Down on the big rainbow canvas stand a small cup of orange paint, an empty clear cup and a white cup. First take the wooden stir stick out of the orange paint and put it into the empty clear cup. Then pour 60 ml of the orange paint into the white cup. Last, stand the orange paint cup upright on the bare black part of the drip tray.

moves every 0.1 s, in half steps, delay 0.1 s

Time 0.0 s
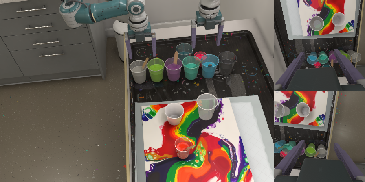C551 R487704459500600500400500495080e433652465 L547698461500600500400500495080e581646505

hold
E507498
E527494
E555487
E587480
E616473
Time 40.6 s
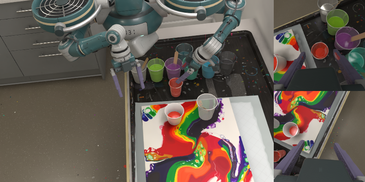C551 R475724432513594468408500462080e419692465 L524757479448584516530500595076e584698516

hold
hold
hold
hold
hold
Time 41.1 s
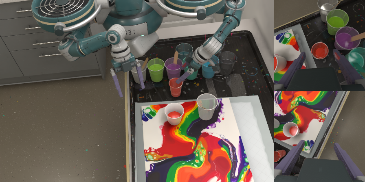C551 R475724432513594468408500462080e419692465 L524757479448584516530500595076e584698516

hold
hold
hold
hold
hold
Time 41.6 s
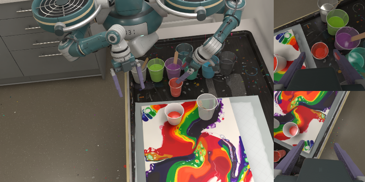C551 R475724432513594468408500462080e419692465 L524757479448584516530500595076e584698516

hold
hold
hold
hold
hold
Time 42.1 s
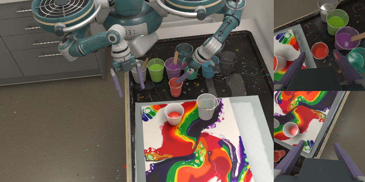C551 R475724432513594468408500462080e419692465 L524757479448584516530500595076e584698516

hold
hold
hold
hold
hold
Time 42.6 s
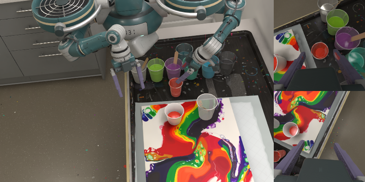C551 R475724432513594468408500462080e419692465 L524757479448584516530500595076e584698516

done
